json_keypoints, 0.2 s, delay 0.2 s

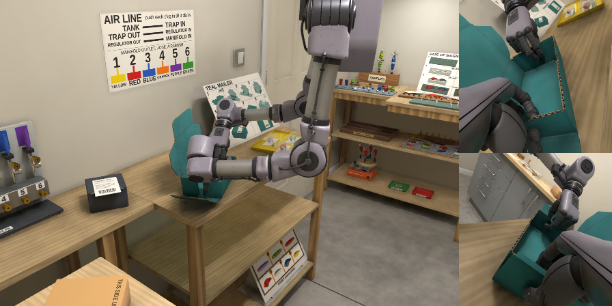R 392 -95 39, 2 13 -99, 3 99 13, 5, tips 16 32 123, 21 52 125, 5 53 125, -12 43 55, -28 40 51. L 392 111 31, -3 -5 -100, -40 92 -3, 0, tips 14 -38 108, 21 -50 109, 5 -45 63, -12 -43 56, -28 -40 51. Base. Camera 50 1216 638, 21 -90 -38, -97 -23 0
{"right": {"points": [389.3, -110.2, 157.9, 391.3, -107.6, 37.3, 392.1, -82.4, 40.5], "thumb": [15.6, 32.1, 123.5], "index": [20.9, 52.1, 124.8], "middle": [5.0, 52.8, 124.6], "ring": [-11.8, 43.4, 54.7], "little": [-27.7, 40.2, 51.2]}, "left": {"points": [395.9, 116.9, 151.1, 388.1, 120.1, 31.0, 396.0, 101.7, 31.6], "thumb": [13.7, -37.7, 108.0], "index": [21.1, -50.0, 109.3], "middle": [5.0, -44.9, 62.7], "ring": [-11.8, -43.2, 55.9], "little": [-27.6, -39.6, 50.7]}, "base": [0.0, 0.0, 0.000]}

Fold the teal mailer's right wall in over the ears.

{"right": {"points": [388.8, -111.8, 142.3, 388.8, -107.2, 22.0, 389.6, -87.0, 24.5], "thumb": [16.6, 48.1, 118.5], "index": [19.9, 44.1, 121.8], "middle": [5.0, 45.8, 120.6], "ring": [-11.7, 43.2, 56.3], "little": [-27.5, 40.3, 51.1]}, "left": {"points": [394.6, 116.7, 149.0, 386.5, 119.7, 28.9, 394.4, 101.4, 29.6], "thumb": [18.2, -52.8, 99.1], "index": [20.1, -35.6, 98.3], "ring": [-11.6, -42.3, 56.1], "little": [-27.4, -39.8, 50.9]}, "base": [0.2, -0.2, 0.000]}
